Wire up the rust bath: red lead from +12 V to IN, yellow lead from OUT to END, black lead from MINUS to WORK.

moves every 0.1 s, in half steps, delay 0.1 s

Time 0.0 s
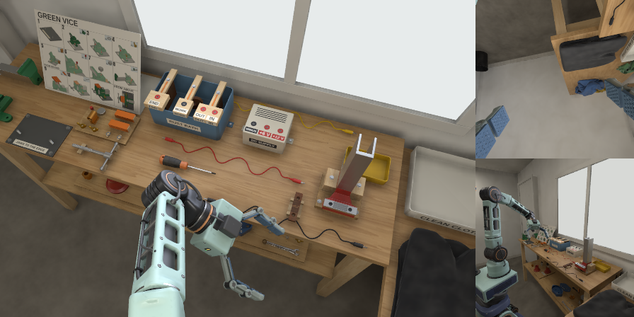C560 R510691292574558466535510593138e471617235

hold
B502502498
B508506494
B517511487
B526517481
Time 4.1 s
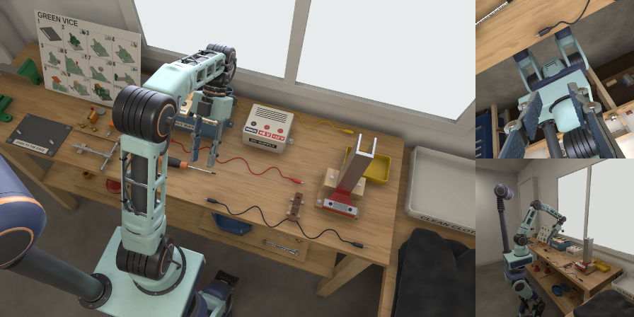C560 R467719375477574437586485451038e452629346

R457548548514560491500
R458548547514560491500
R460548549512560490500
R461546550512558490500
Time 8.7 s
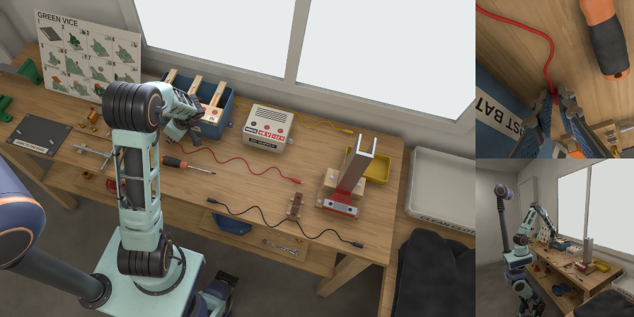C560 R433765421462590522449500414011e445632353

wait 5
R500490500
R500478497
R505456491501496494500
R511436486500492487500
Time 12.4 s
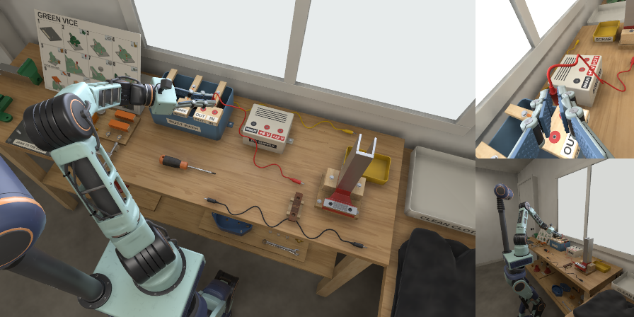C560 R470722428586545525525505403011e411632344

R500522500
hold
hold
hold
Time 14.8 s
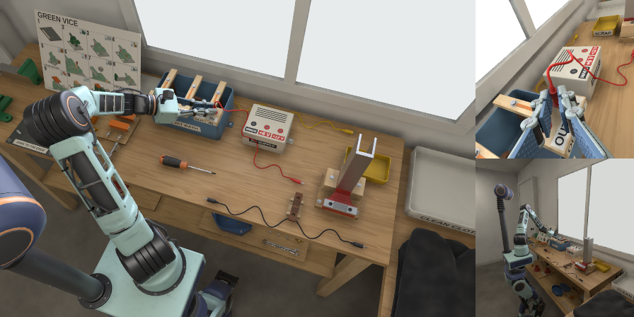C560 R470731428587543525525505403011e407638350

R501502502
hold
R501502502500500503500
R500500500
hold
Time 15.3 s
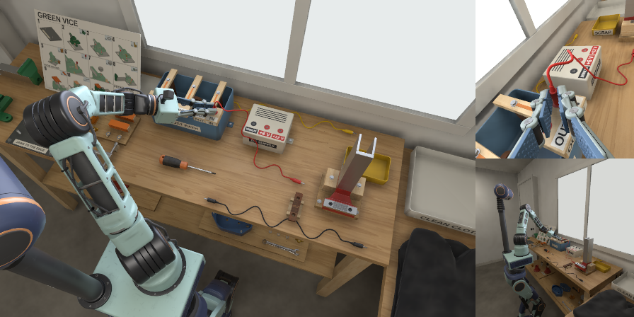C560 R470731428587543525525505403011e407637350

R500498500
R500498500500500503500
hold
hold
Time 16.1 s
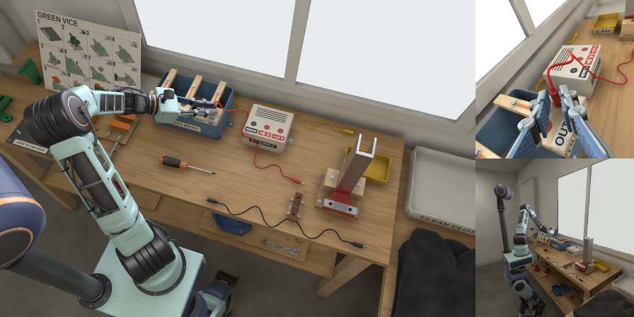C560 R470731428586544525525505403023e408637349

R500500500
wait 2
R493496498
R482492494
R470484486496496501500
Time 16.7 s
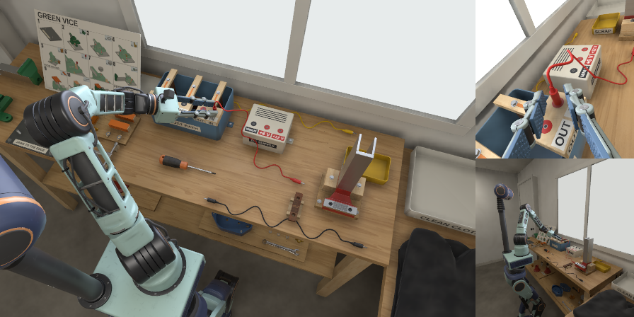C560 R469731427586544525525505403031e408636348

R463480476488494502500
R460480463477490503500
R465484454465484505500
R485494450457478507500
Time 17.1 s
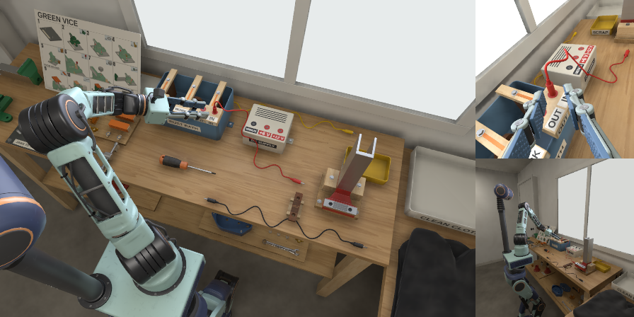C560 R461727421584549525532494405031e412630340

R504504451451474509500
R523516455446474510500
R538524464446472510500
R554530469446470510500
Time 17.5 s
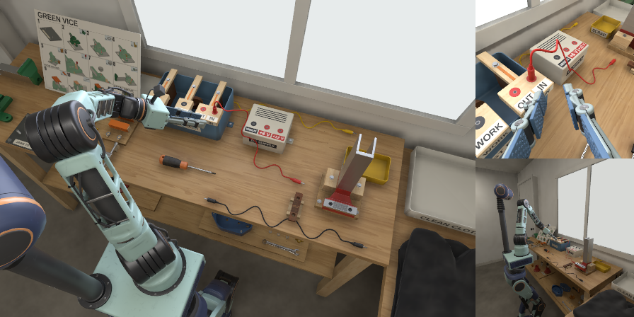C560 R462728412577561521548468418031e419625334

R564534471449468510503
R571536473452468511500
R575536478455468511500
R579536480458466511500
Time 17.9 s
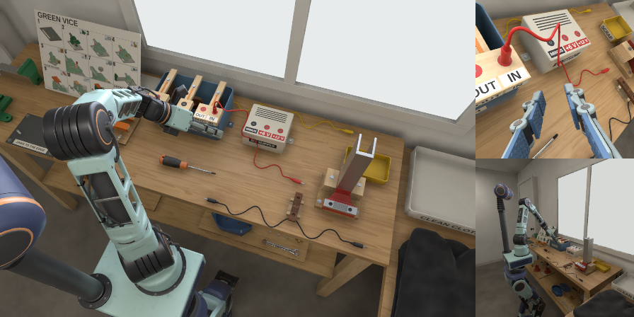C560 R475735406567573512567446449034e427623333

R582536477459464510500
R579532474462464510500
R578528472465462511500
R573522472466462509500
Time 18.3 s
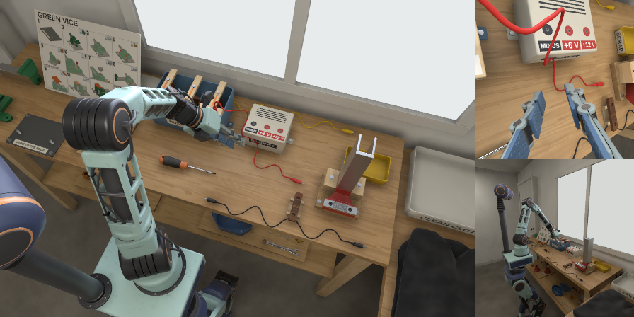C560 R494743400558581503581443490034e437624338

R569520467466460509500
R565516465469460510500
R562512465471458508500
R558510463471458508500
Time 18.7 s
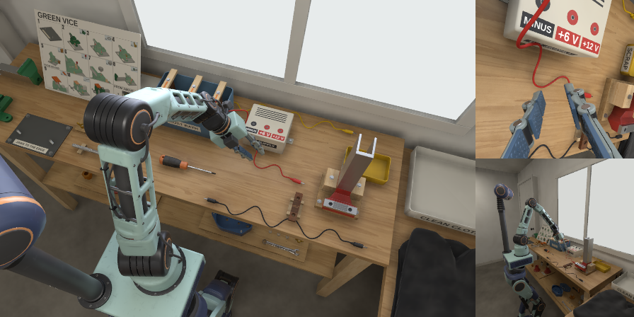C560 R508747394552586500583450523034e443625338

R555508463471458508500
R555506466469458510500
R559508468469456510500
R563512472466456509500
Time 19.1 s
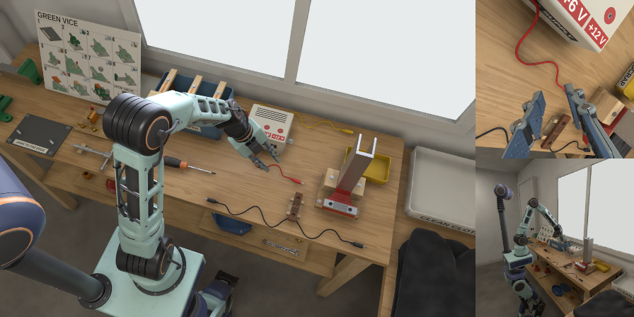C560 R520749386546589495574465558034e452625337

R563514477466458509500
R563516485468460511500
R559518490472466510500
R546514496478476508500
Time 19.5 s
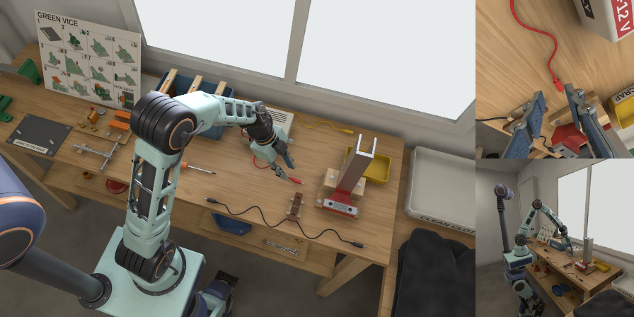C560 R534752380541590487553488584034e462629341

R528510500487486503500
R514504501493492501500
R504502499
R500500500500500500500
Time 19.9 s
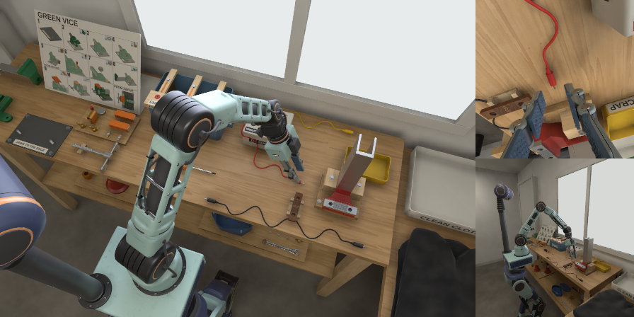C560 R541754380540590481542500591034e469633344

hold
R500500500
R499508498
R497516500
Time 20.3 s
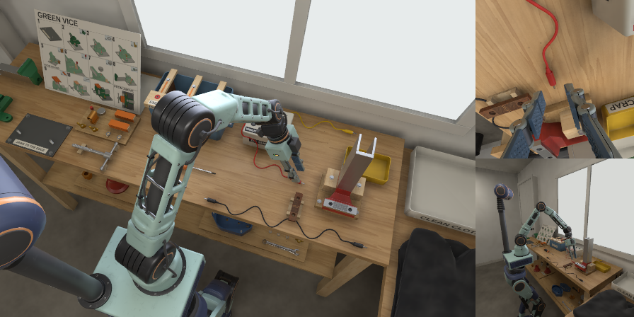C560 R541755380539590481542500591034e469633344

R496526498500498500500
R496534498
R496530498500498500500
R497520500
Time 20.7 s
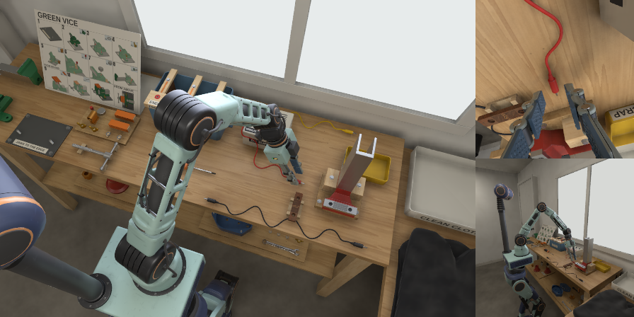C560 R540761379540590482541500591034e470636347

R497510500
hold
R500500500
hold
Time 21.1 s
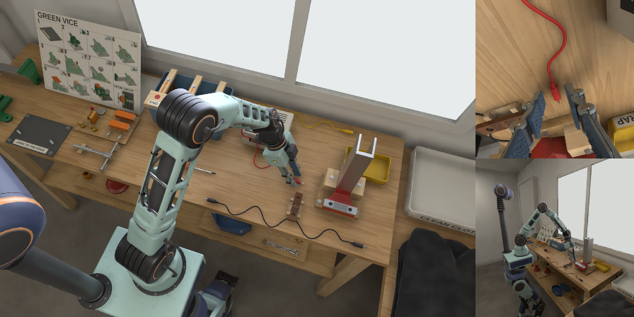C560 R540763379540590482541500591034e470636348

hold
R500504500502498499500
R503510500
R503512500
R503512500
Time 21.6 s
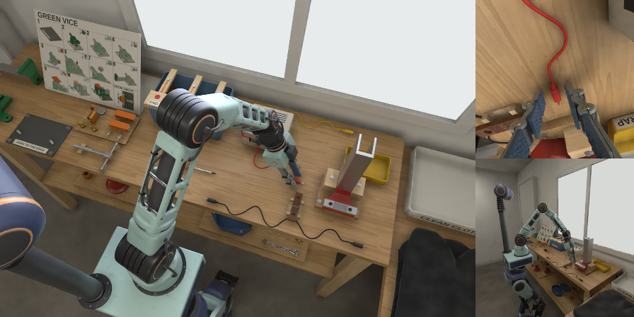C560 R540764379540590483540500592034e470636348

R501512502
R500500500
hold
hold
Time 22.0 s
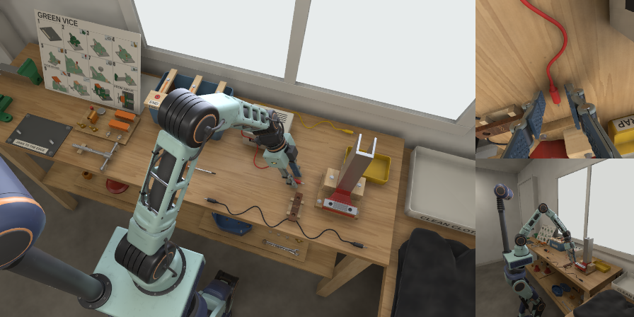C560 R540764380540590483540500592034e471637349

hold
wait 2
R500500500500500500466
hold
hold
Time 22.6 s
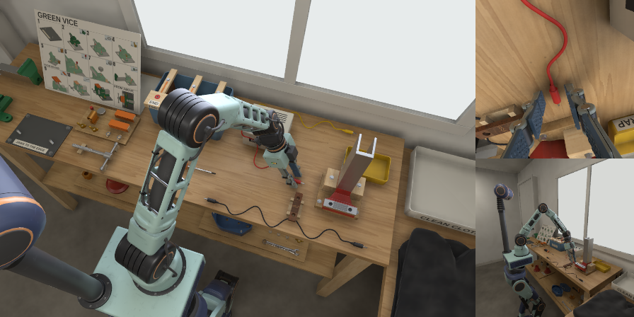C560 R540765379540590483540500592029e470637349

hold
hold
hold
hold
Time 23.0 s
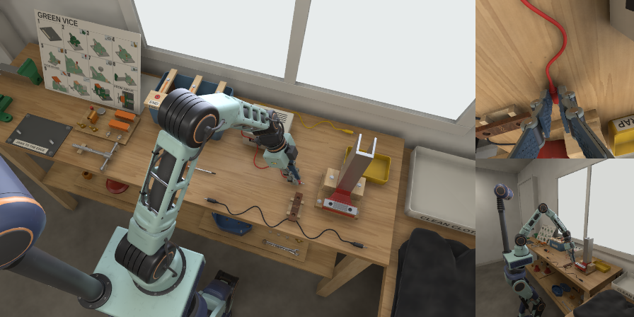C560 R540765379540590483540500592012e470637349

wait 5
R498490501
R497480500501502502500
R493466498508506506500
R490456498517510512500
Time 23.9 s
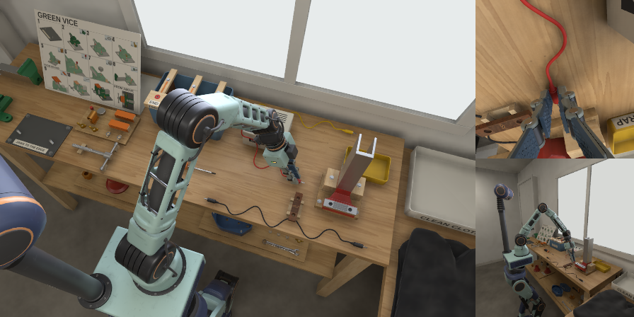C560 R540763380540590483540499591011e470636348

R486448501525516518500
R484444508530522524500
R485446517535526531500
R489454524537528532500
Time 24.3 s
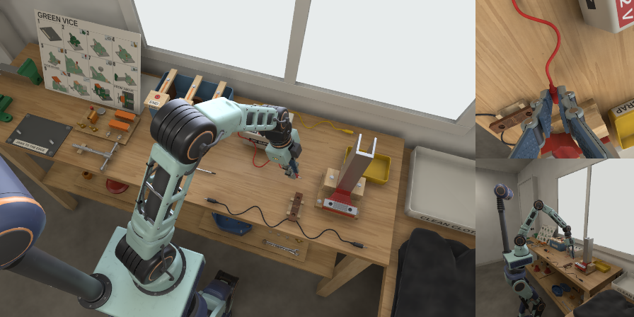C560 R537750380525597497554489584011e471628331

R491458533539528532500
R493462539539526532500
R496466542541526531500
R495470545542528533500
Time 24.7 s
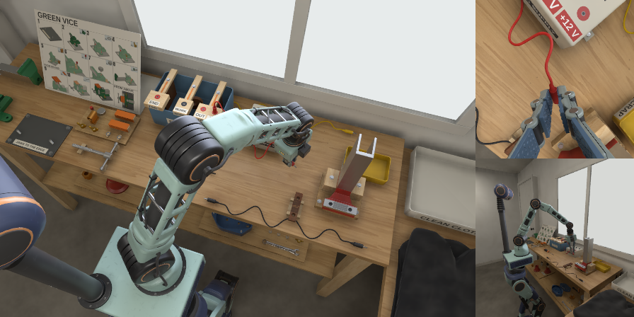C560 R535742386506598519570482569011e474627324

R495474545542526533500
R494476546541524531500
R491476546542522533500
R490478544542522533500
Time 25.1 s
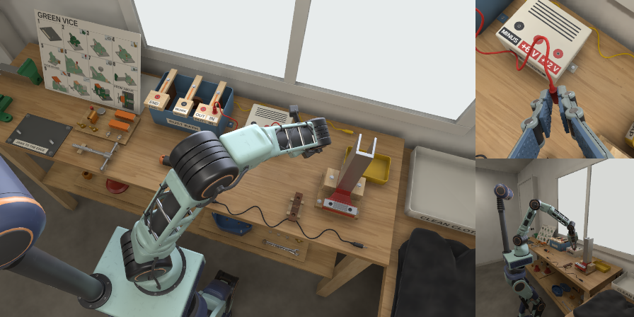C560 R534736396491587548586483548011e480629317

R491482546542522533500
R488486549542522533500
R490488544540520530500
R489490537533518525500
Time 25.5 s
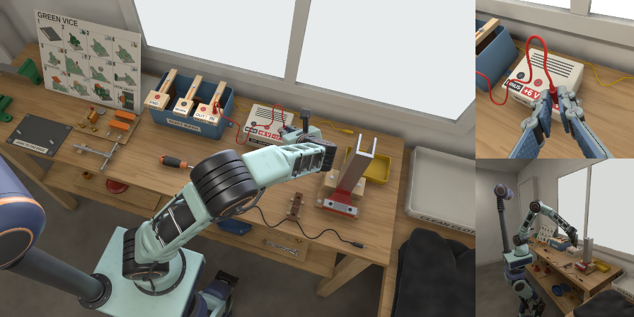C560 R532732406482565574595493529011e489633311

R492492528524512517500
R494496518516508510500
R496500508
R500500503
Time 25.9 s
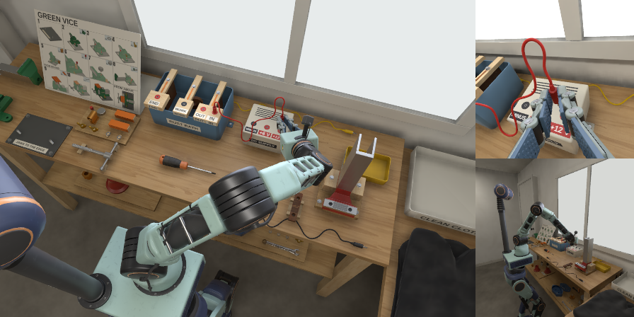C560 R530730413483547587598501519011e496638306

hold
hold
hold
hold
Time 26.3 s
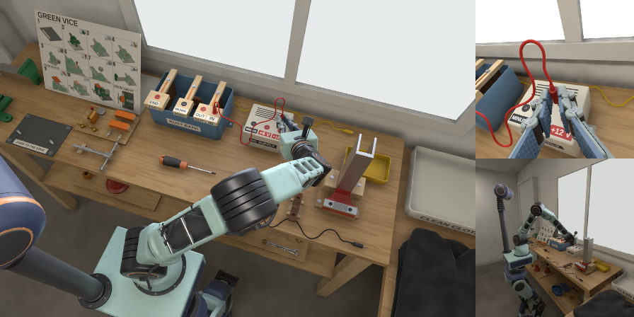C560 R530730413483546587598502518011e496638306

hold
hold
R500508500
R500518500
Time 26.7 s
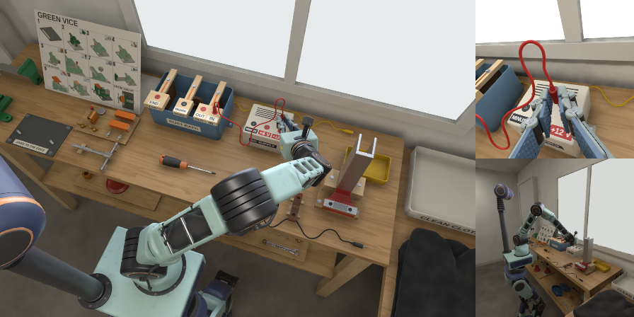C560 R530730413483546587598502519011e496638306

R503532500
R504540499
R504534499
R503522500
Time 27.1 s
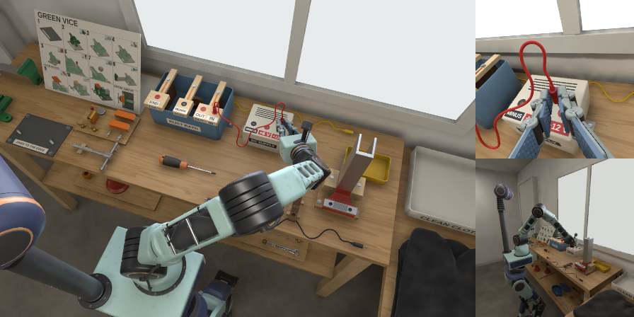C560 R530736413483546587598502519011e500642306

R500512500
R500504500
hold
hold
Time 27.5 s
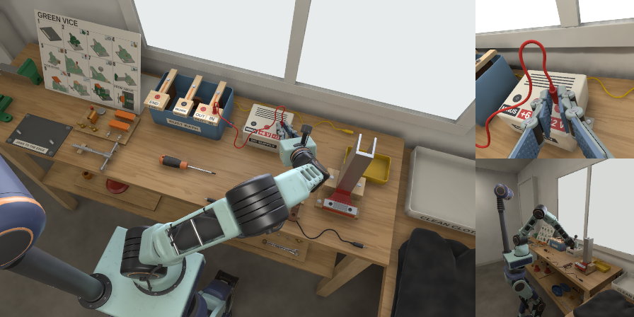C560 R531739413483546587598502519011e502643306

hold
R500502500
R500506500
R500510500
R500510500
R500510500
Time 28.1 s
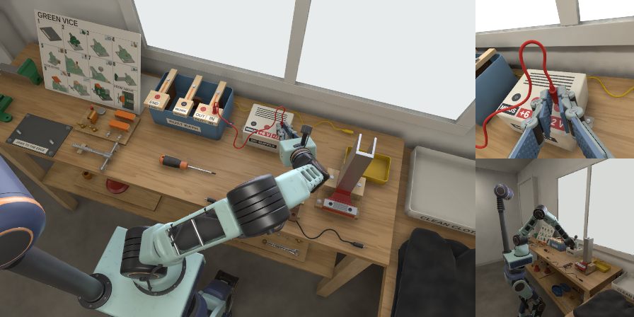C560 R531741413483546587598502519011e503644306

R500510500
R500512500
R500514500
R500518500
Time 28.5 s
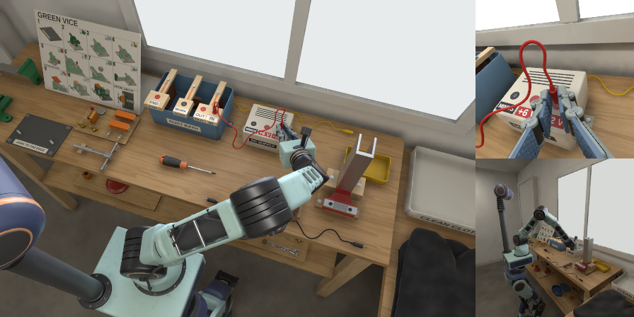C560 R531742413483545587598502519011e504646306

R500518500
R500520500
R500524500
R500528500
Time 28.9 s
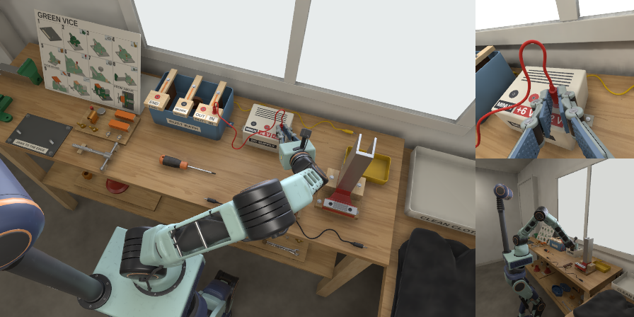C560 R531743413483544588598501519011e506647306

R500530500
R500528500
R498532501
R503504503498500501500
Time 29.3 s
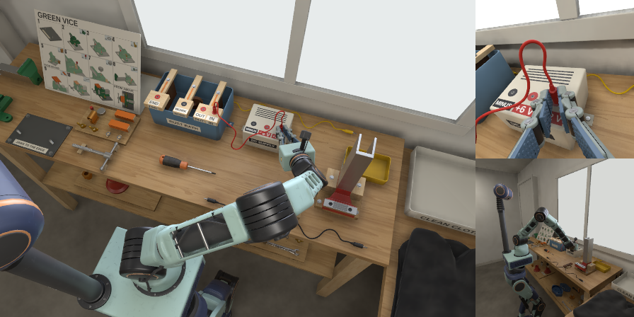C560 R531745413483543589598501519011e507649306

R503500503
hold
hold
hold
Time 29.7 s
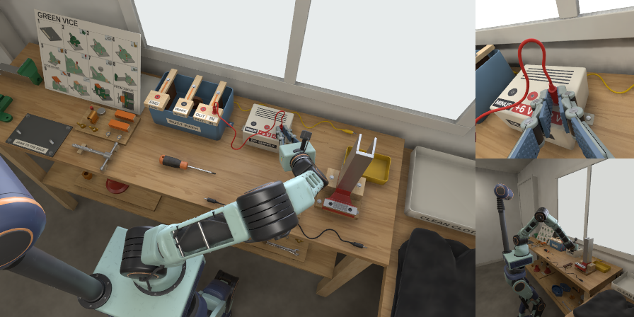C560 R531745413482544588598502519011e507649305

hold
hold
R501496502
hold
hold
R500500500500500500500
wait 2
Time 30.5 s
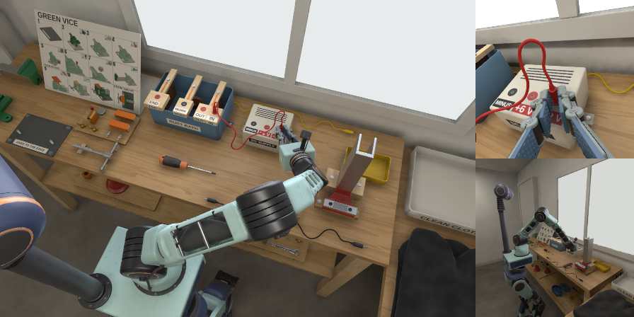C560 R531745413482544588598502519011e506648306

hold
R500500500500500500519
hold
hold
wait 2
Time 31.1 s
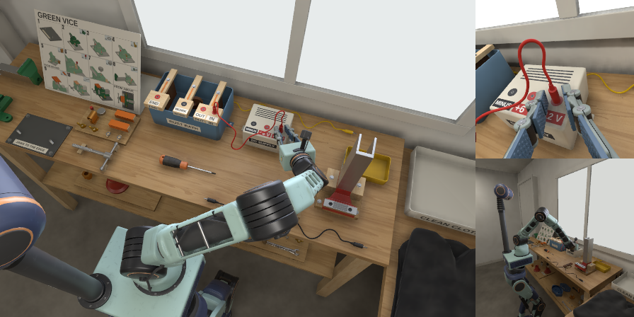C560 R531745413482544588598502519031e506648306

hold
R500498497
R502494490502500499500
R508488481500500497500
R510484468496498495500
